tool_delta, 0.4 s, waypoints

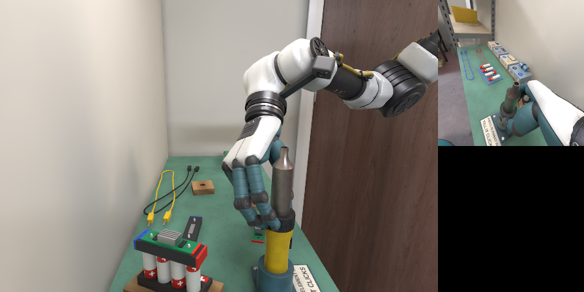R 80 179 314, 31 90 -31, -72 0 -69, 31, tips 13 24 124, 25 70 126, 6 70 125, -10 43 56, -22 41 51. Base. Camera 1103, 0 27 96, 100 -1 0

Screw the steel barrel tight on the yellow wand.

R500499502490500519485t511540483i496476492m499478491r500500500l500500500 B500500500
